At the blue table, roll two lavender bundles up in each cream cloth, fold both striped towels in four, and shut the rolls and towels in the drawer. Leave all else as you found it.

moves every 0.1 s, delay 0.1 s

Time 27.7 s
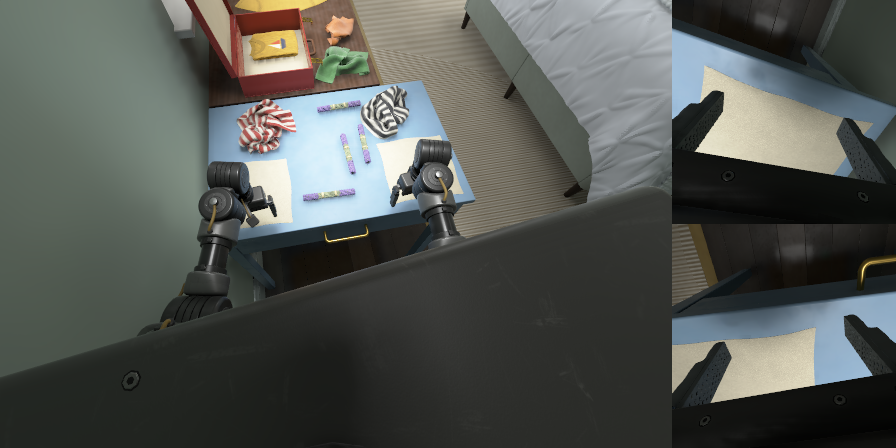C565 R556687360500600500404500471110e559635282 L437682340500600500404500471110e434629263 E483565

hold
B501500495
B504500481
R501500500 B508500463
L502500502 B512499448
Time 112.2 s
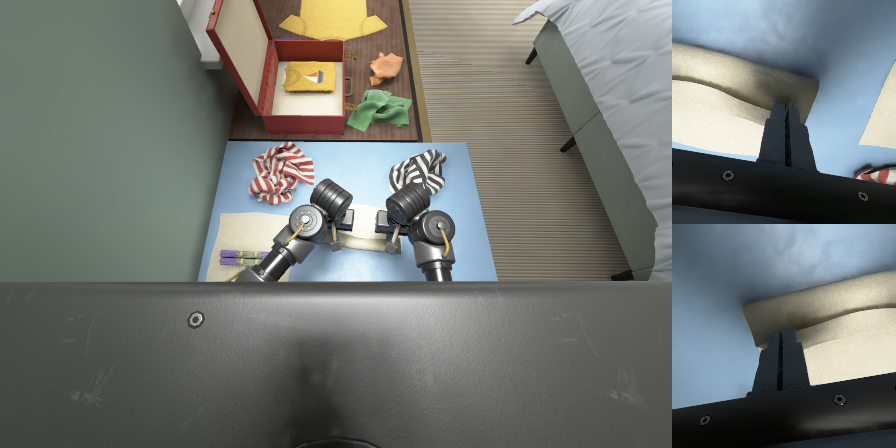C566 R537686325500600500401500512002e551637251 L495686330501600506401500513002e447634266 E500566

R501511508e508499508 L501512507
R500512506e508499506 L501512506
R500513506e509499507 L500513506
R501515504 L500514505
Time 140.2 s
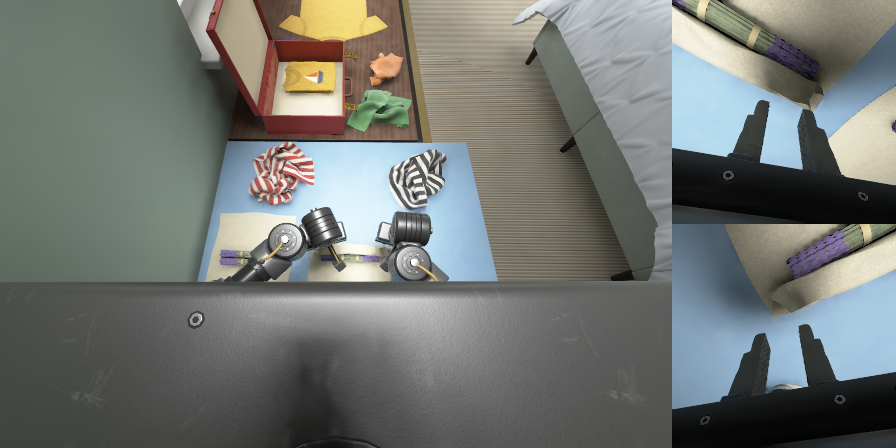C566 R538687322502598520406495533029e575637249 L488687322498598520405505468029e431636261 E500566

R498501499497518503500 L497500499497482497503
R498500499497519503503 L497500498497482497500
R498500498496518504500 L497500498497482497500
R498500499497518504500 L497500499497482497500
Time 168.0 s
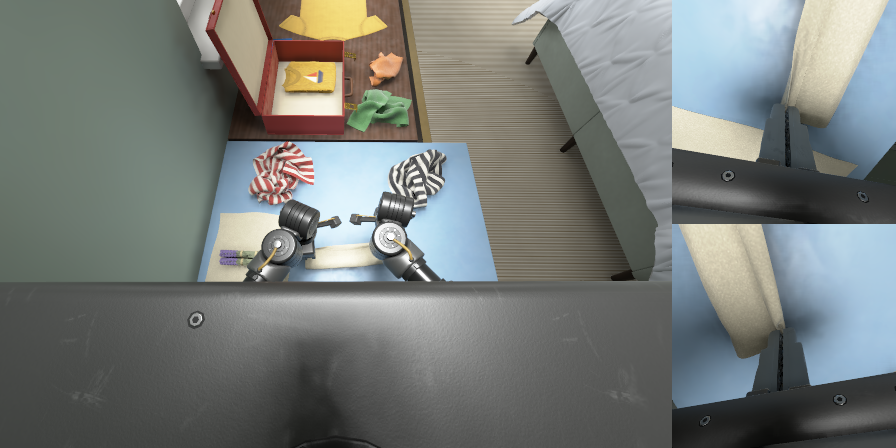C566 R530691323500600500490500600001e562636259 L477691318500600501510500400001e436637251 E500566

R500504502 L500504503
R500506503 L500505503
R500505504500500500510 L499505503500500500510
R499503503500500500506 L499504503500500500506
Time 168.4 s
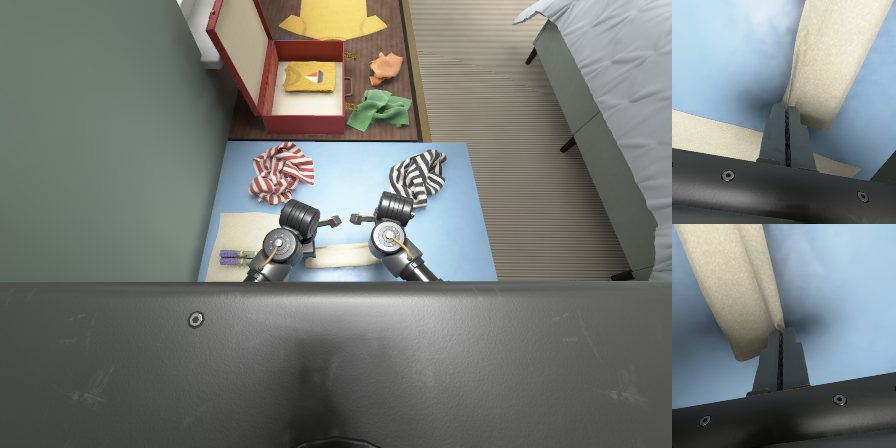C566 R530693324500600500490500600001e560636259 L477693319500600500510500400001e437637252 E500566

R500502502500500499506 L499502502500500500508
R500501502 L500501501
R500501502501500500509 L500500501500500500509
L500501501
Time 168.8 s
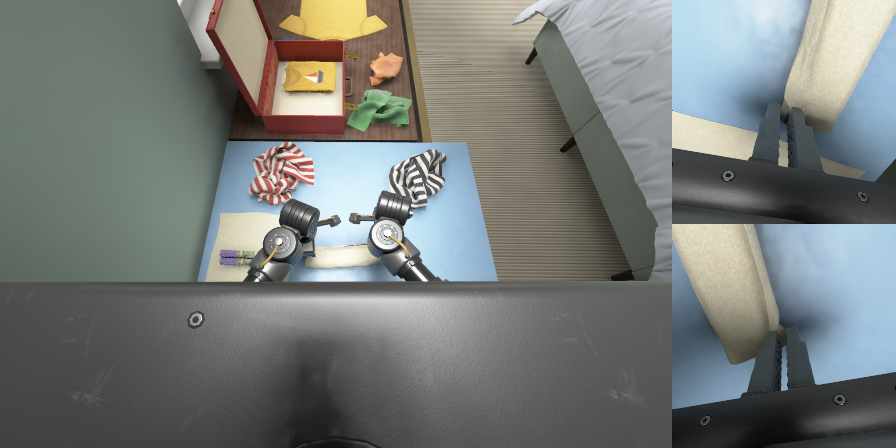C566 R530694325500600500490500599014e559636260 L477694319500600500510500400014e437637252 E500566

hold
R500500501 L500500501
R500500502 L500500502
R499501507 L499501506
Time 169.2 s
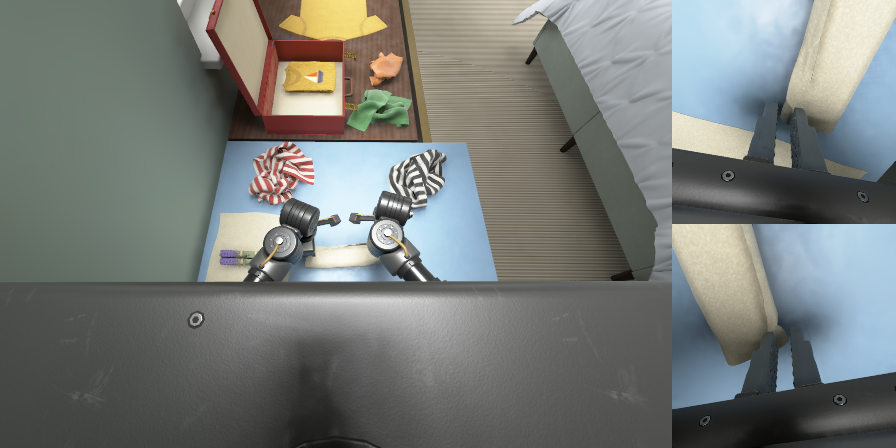C566 R530694326500600501490499599014e558636259 L477694320500600500510500400014e437637253 E500566

R499502511 L499502510
R498502513 L499502514
R498503513 L499502514
R499503512 L499503512
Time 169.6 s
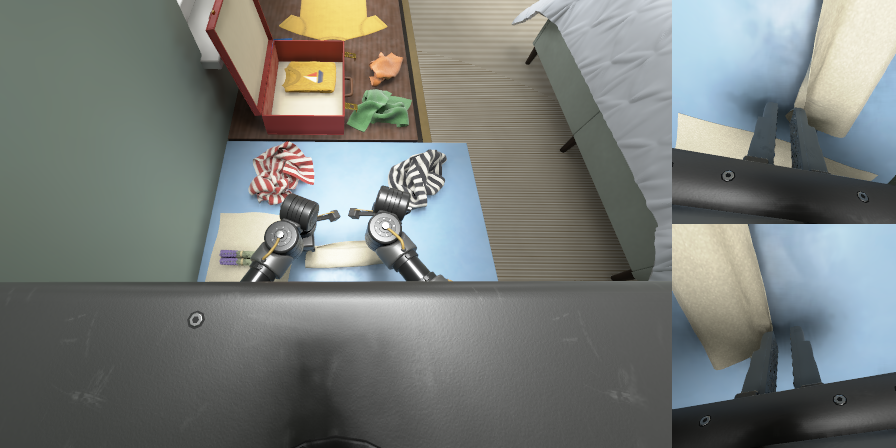C566 R530695330500600500490500599014e555636261 L476695324500600500510500400014e439637255 E500566

R499504509 L499504509
R500504508 L499505508
R499504508 L499504508
R499501508 L499501508
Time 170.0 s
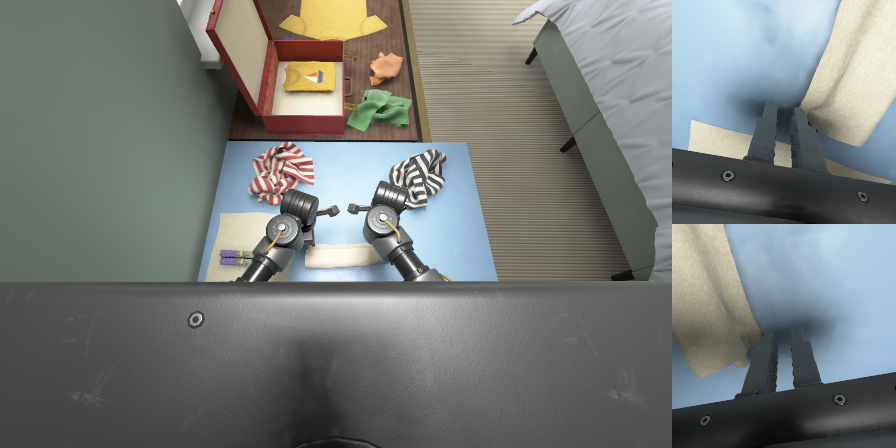C566 R529696334500600500490500599014e551635264 L476697328500600500510500400014e441636259 E500566

R499498508 L499498508
R499496507 L499497507
R499495506 L500495506
R499489503 L500489503
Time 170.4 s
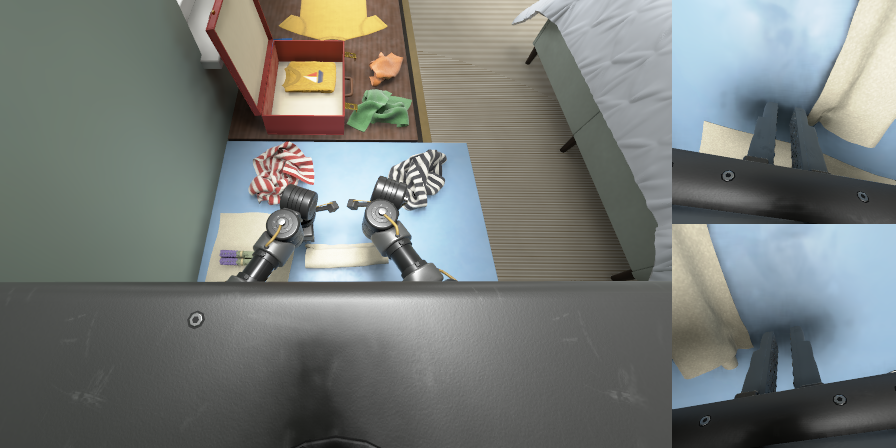C566 R529696337500600501490499599014e549634267 L475696331500600500510500400014e441636261 E500566

R500483500 L500482500
R501479498 L500479498
R501480497 L501480497
R501487498 L500487498
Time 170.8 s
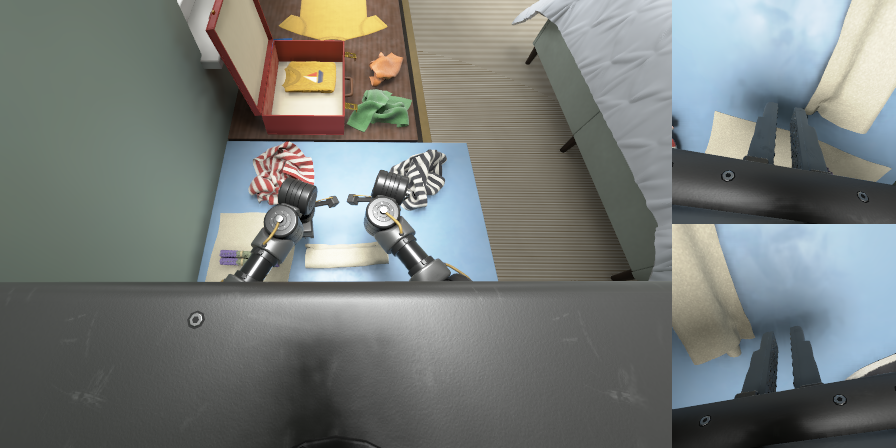C566 R529688337500600501490499599014e556634270 L476688331500600500509500400014e441636262 E500566

hold
hold
hold
hold
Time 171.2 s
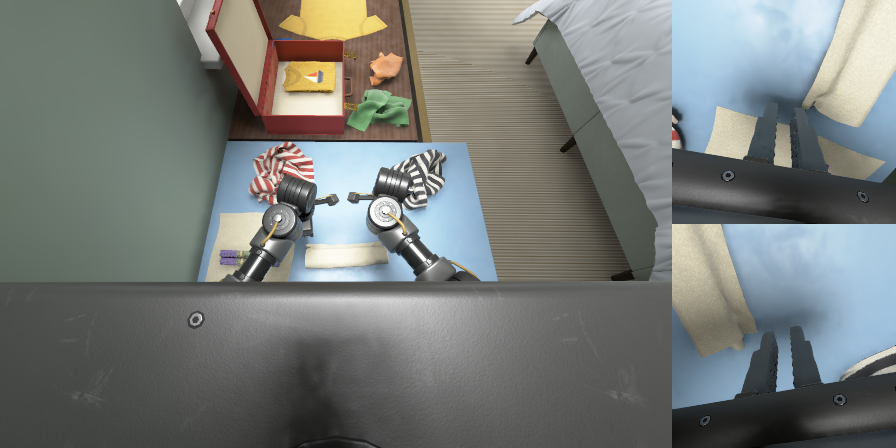C566 R529687336500600501490499599014e557634270 L475687331500600500510500400014e440636261 E500566

R496499491500500500513 L490501494500501500512
R491498483500501500526 L479502487500503500525
R488498478 L471503483500503500500
R486498479500501500520 L472502484500503500537
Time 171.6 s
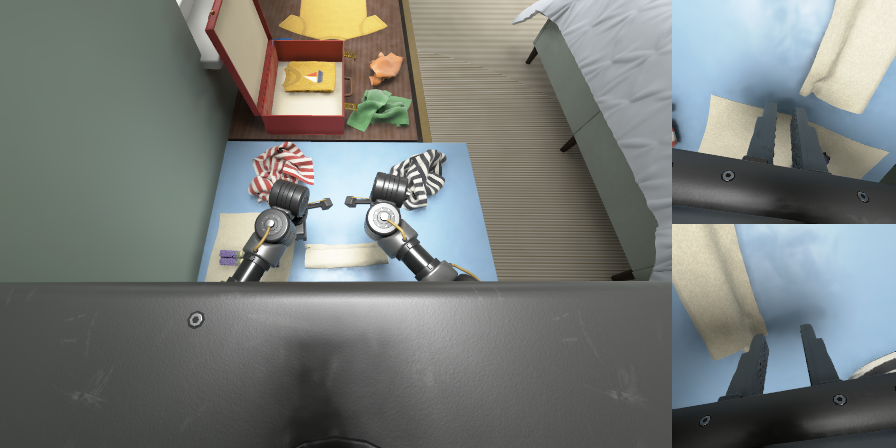C566 R527686332500600501491499600039e559634269 L470687328500600500507500400022e438636258 E500566

R484500481500501500500 L472503485500503501500
R481502483499502500513 L473503485500503501521
R479504484 L473503485500504500500e494501477
R476504484500501500512 L472503485500504500512e497501477
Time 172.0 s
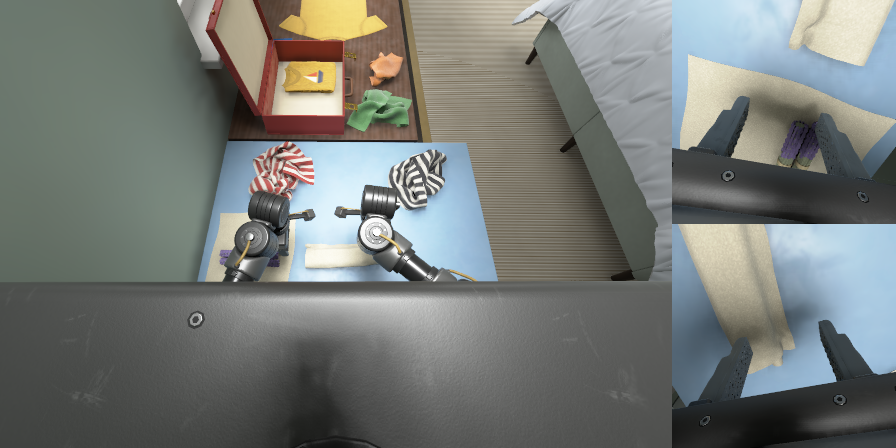C566 R519687324500600500493500600065e560635266 L457689321500600500502500400065e432638247 E500566

R475504483 L472503484500503500500
R475504483500501501512 L472502484500503500513
R476504483 L473502484500503500500
R478504484 L475503486500503501500
